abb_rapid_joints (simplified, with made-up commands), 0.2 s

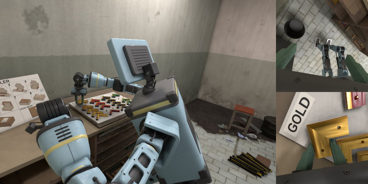R joints 121 22 -80 45 -101 98 97, 689 -278 923, 2 -7 -100, -97 -26 0, 35. L joints 131 84 -72 118 -63 105 -139, 371 381 1043, 1 -26 -97, 0 -97 26, 110. Torso joints 358. Base. Camera 64 816 1486, 14 -93 -34, -98 -19 11
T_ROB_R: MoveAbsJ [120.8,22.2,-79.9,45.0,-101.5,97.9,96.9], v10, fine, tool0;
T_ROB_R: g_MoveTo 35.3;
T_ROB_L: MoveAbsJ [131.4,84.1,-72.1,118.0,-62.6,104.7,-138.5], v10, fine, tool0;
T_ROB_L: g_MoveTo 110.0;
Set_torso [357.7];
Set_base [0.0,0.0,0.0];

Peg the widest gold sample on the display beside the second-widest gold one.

T_ROB_R: MoveAbsJ [120.0,22.4,-80.0,45.3,-101.6,97.2,97.1], v50, fine, tool0;
T_ROB_R: g_MoveTo 0.0;
Set_base [0.0,0.1,0.0];
